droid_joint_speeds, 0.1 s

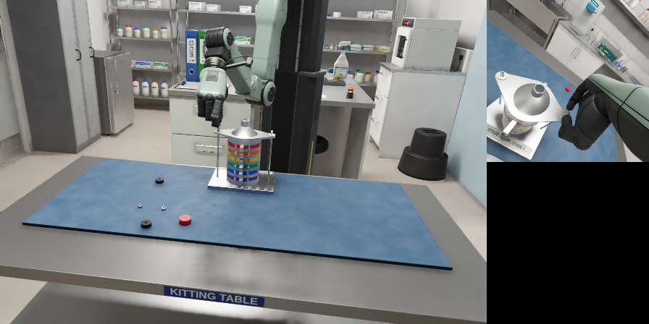R joints -5 3 130 15 -98 -18, 510 104 189, 0 0 -100, 87 49 0, 5, tips 22 38 129, 24 71 131, 8 53 78, -13 50 69. Torso joints 758. Base. Camera 1317 778 510, -75 -53 -38, -59 81 4

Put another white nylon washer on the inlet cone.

[0.00, -0.05, -0.06, 0.00, 0.11, -0.03, 1.00, 0.000, 0.000, 0.000, 0.000, 0.000, 0.000, 0.000, 0.000, 0.000, 0.000, 0.000, 0.000, 0.000, 0.000, 0.000, 0.00]
